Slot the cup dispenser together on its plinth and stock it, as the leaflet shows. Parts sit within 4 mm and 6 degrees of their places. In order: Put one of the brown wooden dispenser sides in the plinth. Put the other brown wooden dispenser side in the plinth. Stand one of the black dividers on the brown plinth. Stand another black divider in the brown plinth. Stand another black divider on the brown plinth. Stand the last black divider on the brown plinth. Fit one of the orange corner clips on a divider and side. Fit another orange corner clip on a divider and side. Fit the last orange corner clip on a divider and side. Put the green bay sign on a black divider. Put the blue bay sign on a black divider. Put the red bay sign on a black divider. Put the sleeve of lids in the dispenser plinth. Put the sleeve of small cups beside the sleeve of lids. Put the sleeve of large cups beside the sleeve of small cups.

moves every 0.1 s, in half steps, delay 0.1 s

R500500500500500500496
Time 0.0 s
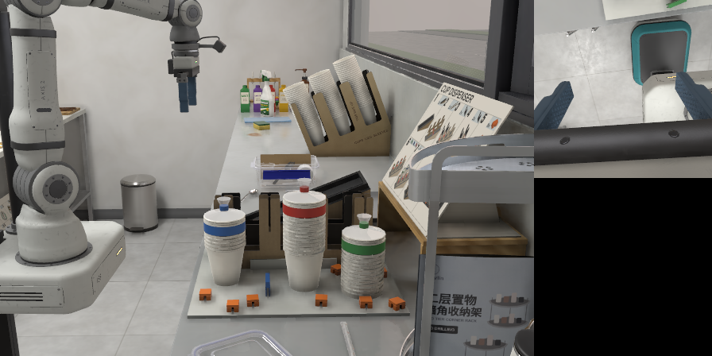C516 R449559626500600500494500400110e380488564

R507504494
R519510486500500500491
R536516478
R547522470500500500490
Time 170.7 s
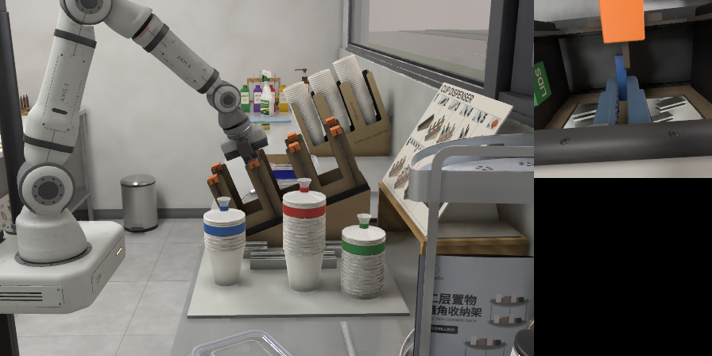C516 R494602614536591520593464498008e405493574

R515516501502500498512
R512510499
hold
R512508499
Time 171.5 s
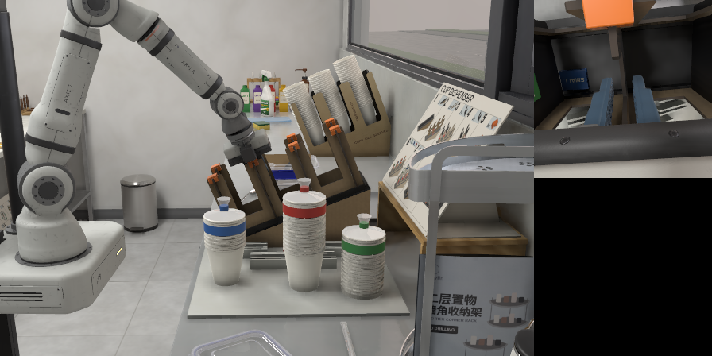C516 R496605614537591520593463498020e408494575

hold
hold
R500500500
R498494498
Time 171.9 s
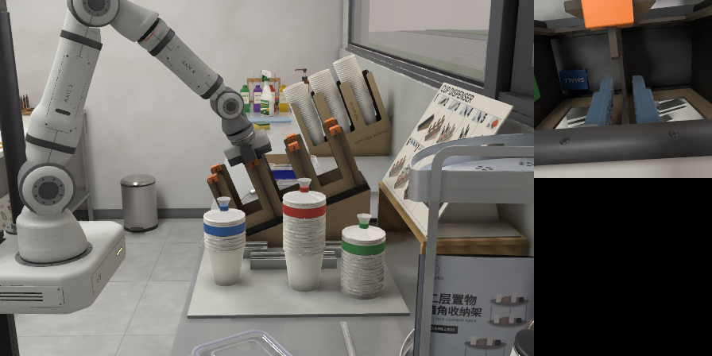C516 R496605614537591520593463498020e408494575

R493484497
R485462495
R474438495
R465420497500502500500
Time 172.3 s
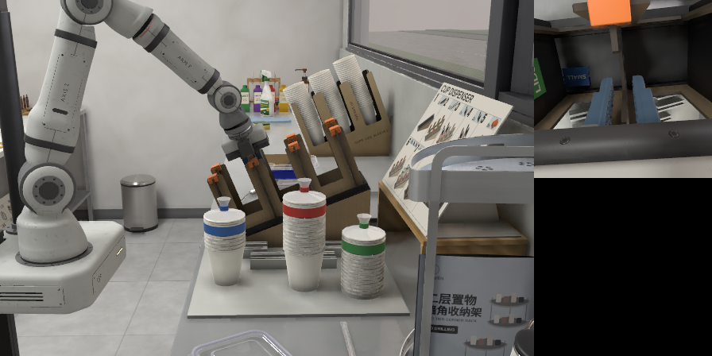C516 R494600614537591520593463498020e405492573

R459410499502506502500
R460428503503514503500
R464462506505526505500
R469492509508534507500
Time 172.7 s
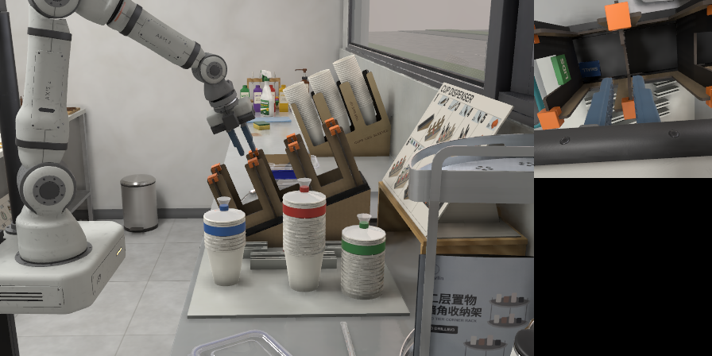C516 R486584614537591519593464490020e390489567

R473508508510536508500
R477514507510534508500
R481518506510534506500
R483520508510536506500
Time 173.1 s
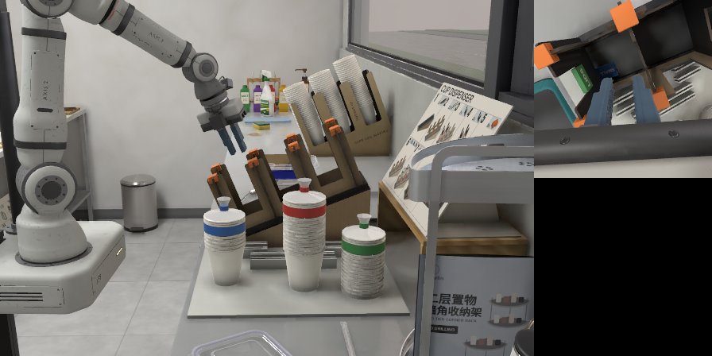C516 R481586615537592516589470464020e387489567

R485522505510536506500
R491522504510536506500
R495524503509536504500
R497524503509536504500
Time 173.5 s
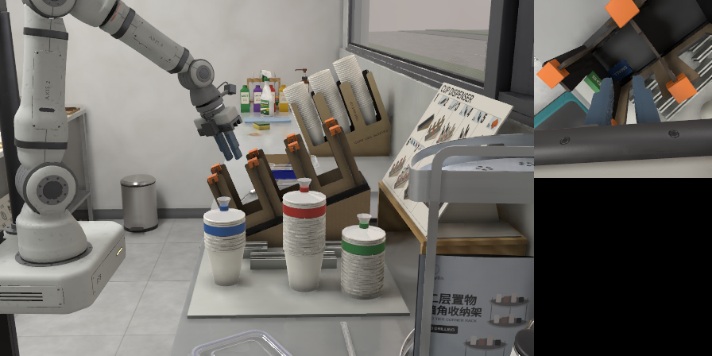C516 R478590617537592512577477440020e387489568

R500524502509536504500
R506526501509536504500
R508528500509536504500
R510528500509536504500
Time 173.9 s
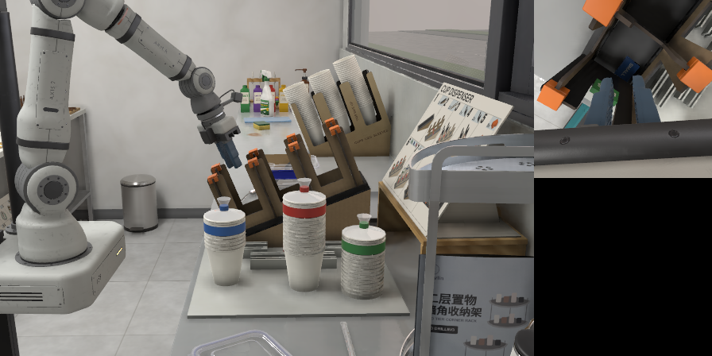C516 R478596617537593508559484421020e391489570

R510528498509536502500
R512528497509536502500
R512528499509536502500
R512528499509536502500
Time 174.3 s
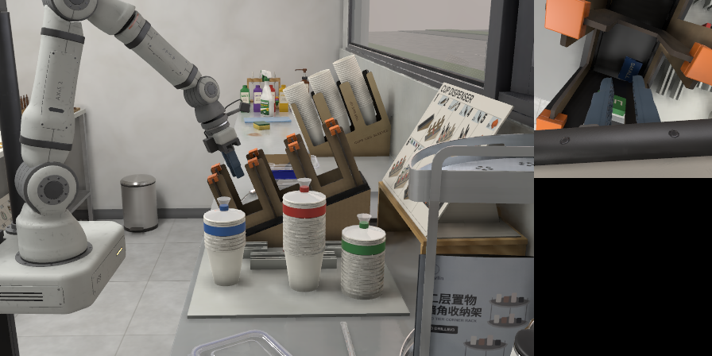C516 R481602617536593505536491407020e396490574

R510528498508536500500
R510526498508534500500
R510524498508532500500
R510520500506526501500
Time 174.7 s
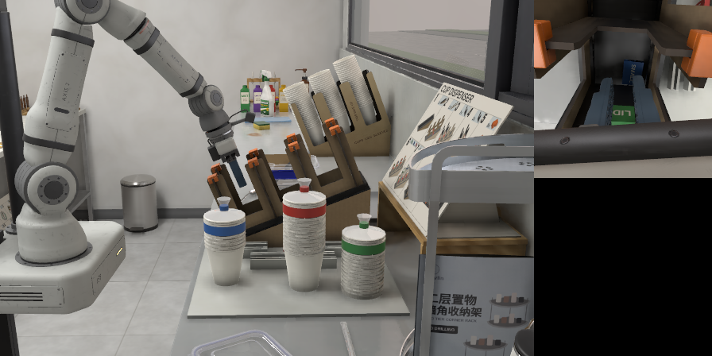C516 R483608616536593501511497401020e401492577

R506514499504518499500
R502506500504510499500
hold
hold
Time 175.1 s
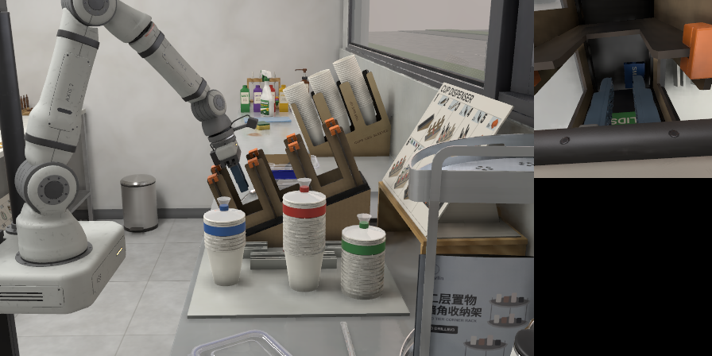C516 R484610616536593500499500400020e404493579

hold
R504510501
R506520501
R510528500
R513530501
